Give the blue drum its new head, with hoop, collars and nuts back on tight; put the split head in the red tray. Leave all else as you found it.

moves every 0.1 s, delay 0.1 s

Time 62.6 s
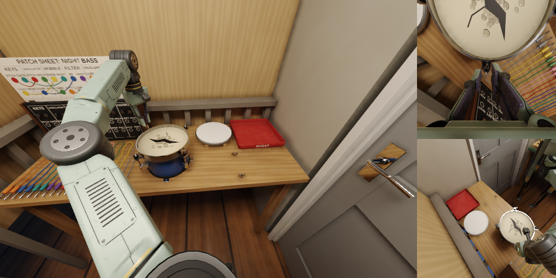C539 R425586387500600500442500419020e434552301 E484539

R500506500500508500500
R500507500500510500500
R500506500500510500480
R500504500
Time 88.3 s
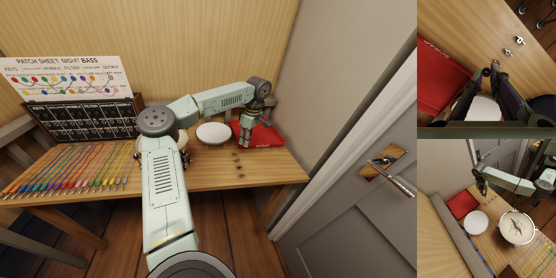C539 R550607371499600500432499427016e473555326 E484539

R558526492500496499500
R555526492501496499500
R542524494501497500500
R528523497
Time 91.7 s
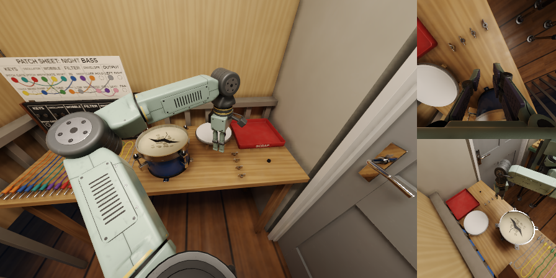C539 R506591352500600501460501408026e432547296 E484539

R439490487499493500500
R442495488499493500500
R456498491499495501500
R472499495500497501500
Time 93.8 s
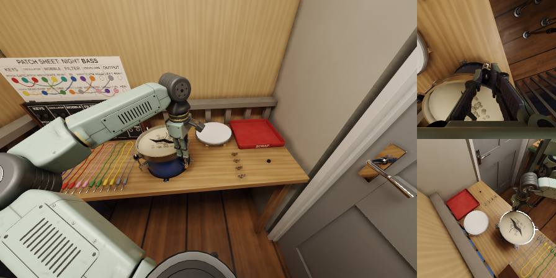C539 R477592345500600501471500404017e419551279 E484539

R513473501
R530481502
R545495502
R557507503
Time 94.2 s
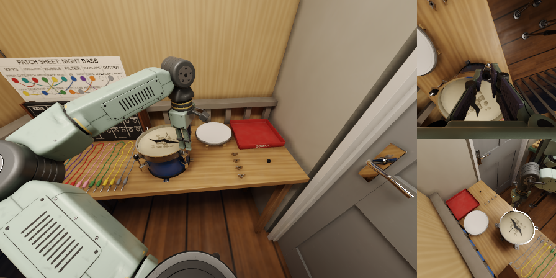C539 R485585346500600500471500404017e425545285 E484539

R560513504
R560517503
R559521503e531507538
R560524503500500499500e533517542
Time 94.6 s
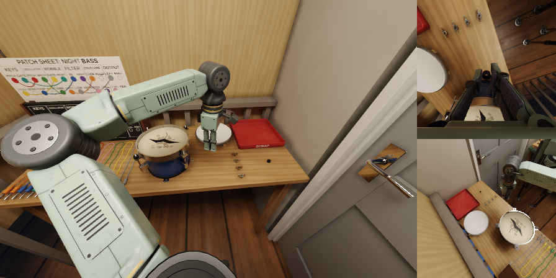C539 R509590347499600500471500404017e437544300 E484539

R560525503
R558524503
R559524503
R559525504
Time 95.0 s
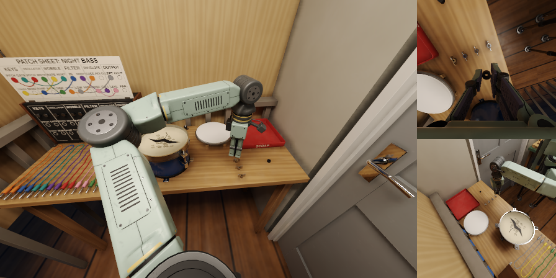C539 R537601349499600500471499404017e454548315 E484539

R560525504
R559524504
R558524503
R556524503
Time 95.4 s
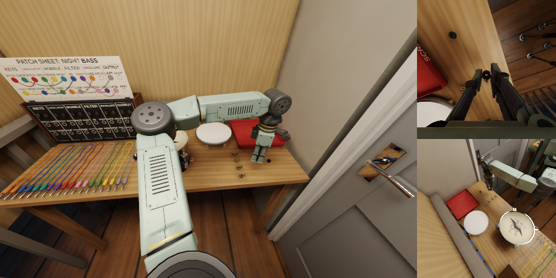C539 R558610350499600499471499404017e475552325 E484539

R550524503
R537522503
R524521502
R512520502
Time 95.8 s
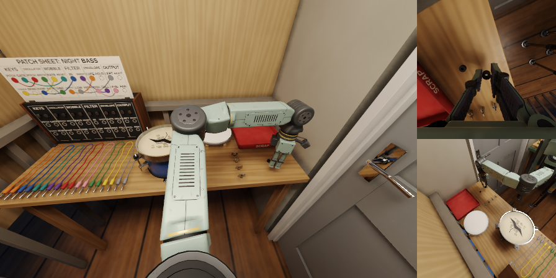C539 R576620351499600500471499404017e490557329 E484539

R505520501
R502518501
R500515501
R500509500
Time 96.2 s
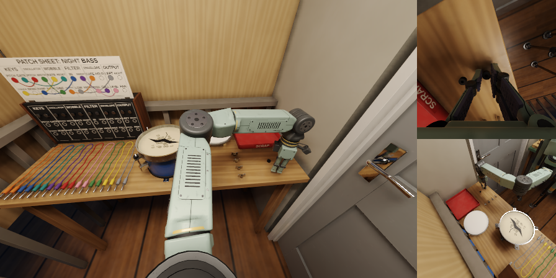C539 R579627351500600500471500404017e491561330 E484539

hold
hold
R500500500500500500509
hold
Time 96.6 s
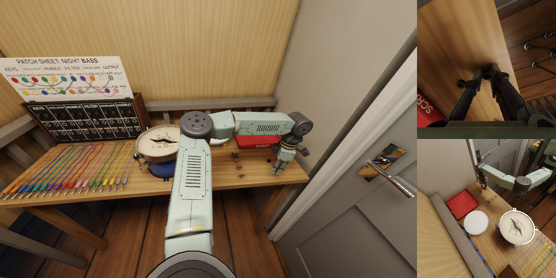C539 R579629351500600500471500404017e491561330 E484539

hold
hold
hold
hold
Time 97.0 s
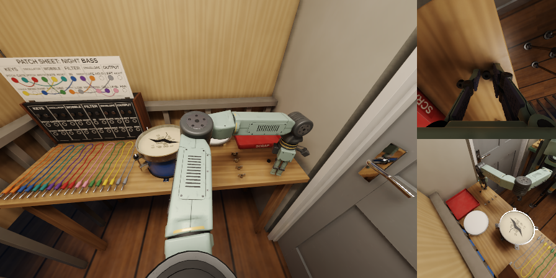C539 R579629351500600500471500404026e491561330 E484539

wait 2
R499492500
R497483500
R486473499500498500500
R472469498500495500500
R456469498500493500500
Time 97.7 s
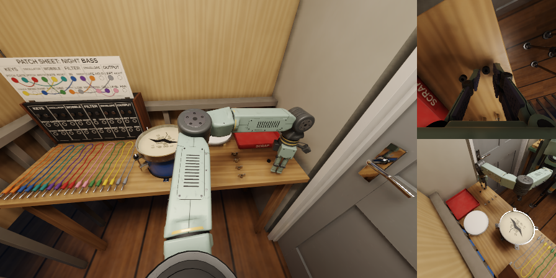C539 R575621351500600500473500404026e486556328 E484539

R445473497500492500500
R441477496499491500500
R439477496499491500500
R439477496499491501500
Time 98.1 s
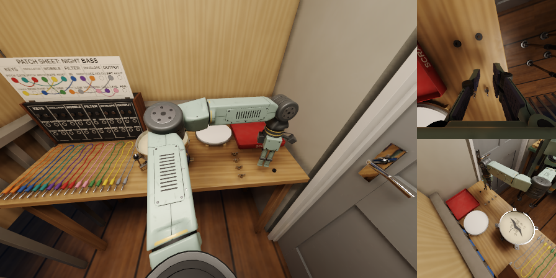C539 R553610350501600500484501401026e464550321 E484539

R440477496499491501500e451504477
R440477496499491501500e453509476
R440477497499491500500e454505471
R440477497500491501500e459497467
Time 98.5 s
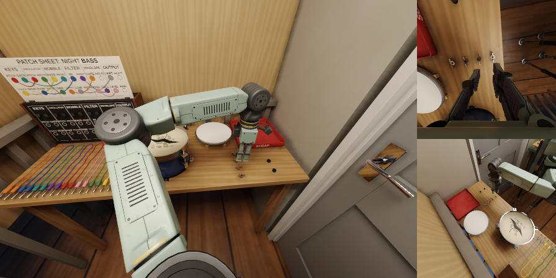C539 R528600348500600500497500400026e444550309 E484539

R441478496500491501500e463495465
R440479496499491501500e466494462
R438480496499490501500e468491457
R437484496499490501500e471493457
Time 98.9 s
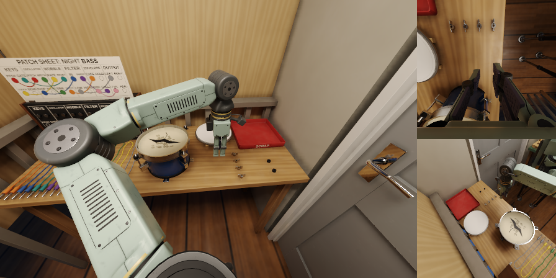C539 R504591346500600500510500400026e429548293 E484539

R437489496500490500500
R436494496500490500500
R435499496500490501500
R436500496499491501500
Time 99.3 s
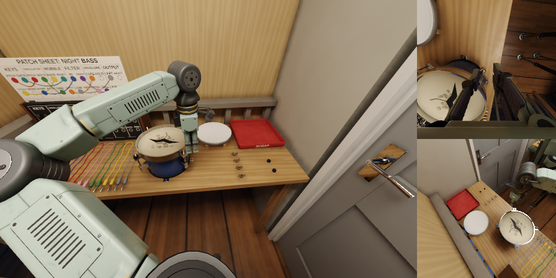C539 R478587344501600501524500403026e419550276 E484539

R436500496499491501500
R435500496500490500500e487504466
R435501496500490501500e490501467
R439500496500491501500e493500473
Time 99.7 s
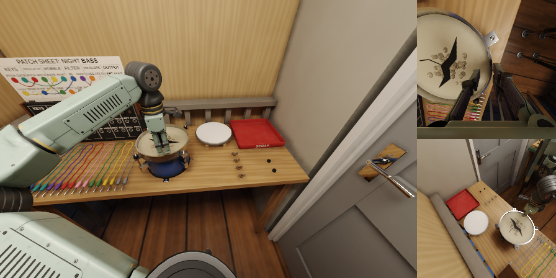C539 R451587342501600500537500407026e413552262 E484539

R445500497500492501500
R459500498500494501500
R474501499500496501500
R488501500
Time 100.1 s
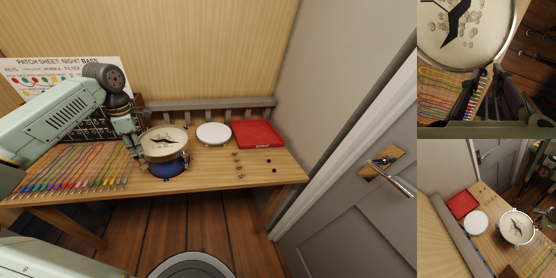C539 R430588341500600500547500412026e411553256 E484539

R496500500500499500500
R500500500
hold
R501501500
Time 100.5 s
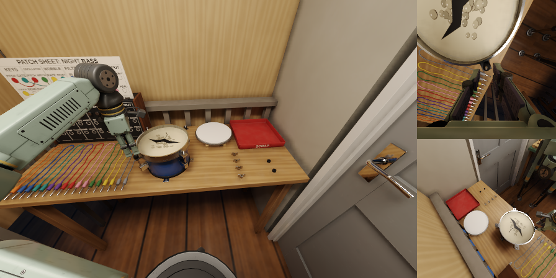C539 R429588341500600500547500412026e411553256 E484539

R501507500
R500514500
R500518500e500499496
R500516500500500500488e502492493
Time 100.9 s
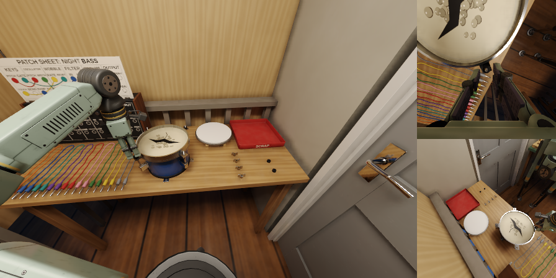C539 R429592341500600500547500412026e411554255 E484539

R500510500e502492495
hold
hold
hold
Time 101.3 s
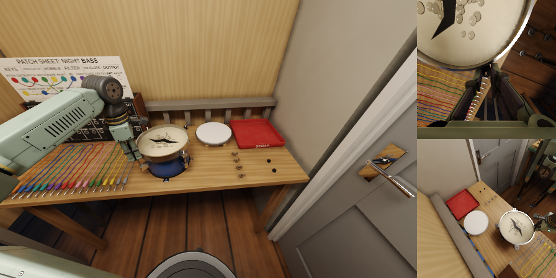C539 R429595341500600500547500412017e411552254 E484539

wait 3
R500499500
R500492500
R501484500
R507475500
R516473501500501500500
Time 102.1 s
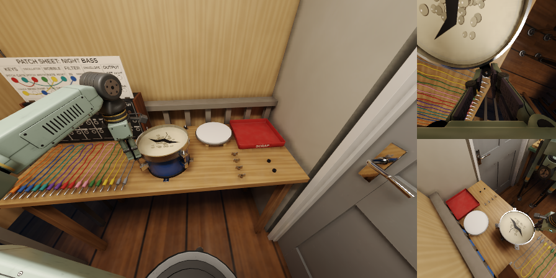C539 R430591341500600500547500412017e412550255 E484539

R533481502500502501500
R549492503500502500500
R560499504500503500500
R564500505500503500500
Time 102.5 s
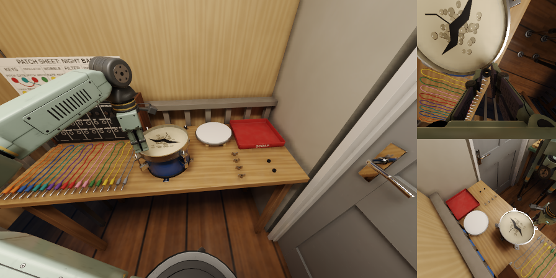C539 R445584342500600500545500411016e415545260 E484539

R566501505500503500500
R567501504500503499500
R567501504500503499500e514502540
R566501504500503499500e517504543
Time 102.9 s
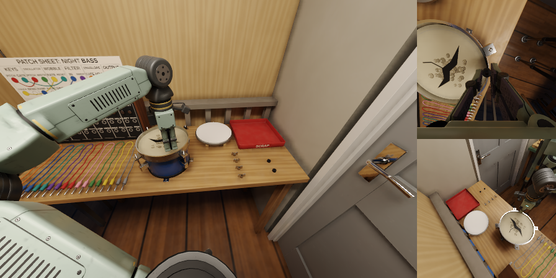C539 R472584344499600500541501409016e421541274 E484539

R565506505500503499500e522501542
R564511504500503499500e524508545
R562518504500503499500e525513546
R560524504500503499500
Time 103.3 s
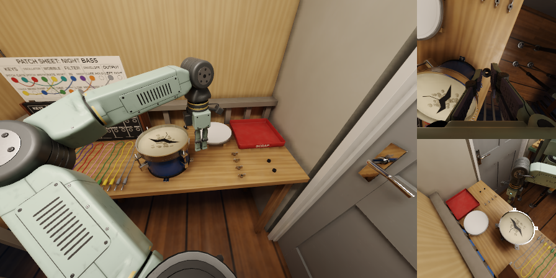C539 R498587346499600500537500407017e431544293 E484539

R560528504500503500500
R558529504501503500500
R559530504501503499500e536519541
R557529504500503499500e538525540
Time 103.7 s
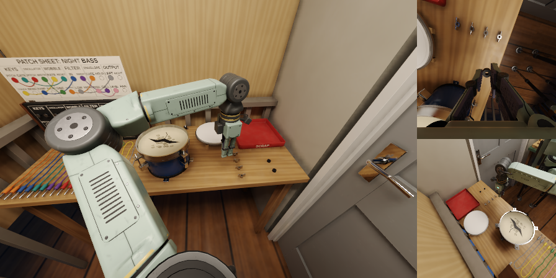C539 R523599347499600500533500406016e445547309 E484539

R558530504500503499500e542522536
R557530505501503499500
R556529504
R552528504500502499500
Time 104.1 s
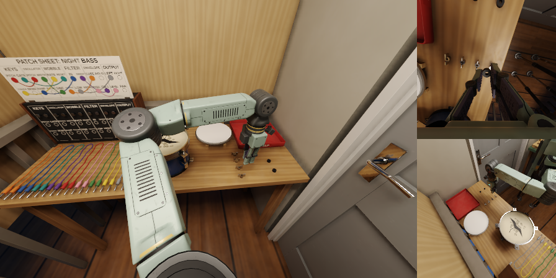C539 R547611349499600500529500404016e464555323 E484539

R538525503
R523523503501501499500
R512522502501501499500
R506521501
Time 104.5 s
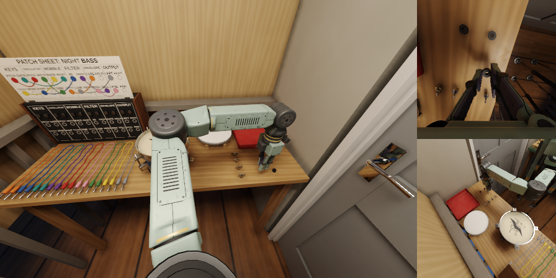C539 R561621350500600500528500404016e475559327 E484539

R502518501
R500515501
R500509500
R500504500
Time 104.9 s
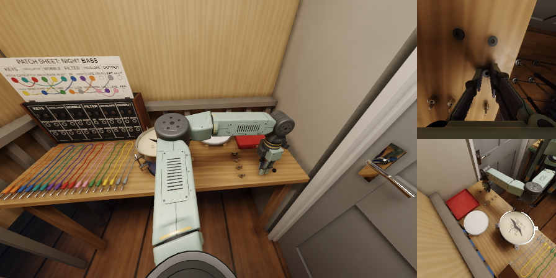C539 R562629350500600500527500404016e475562328 E484539

hold
hold
R500501500500500500510
hold
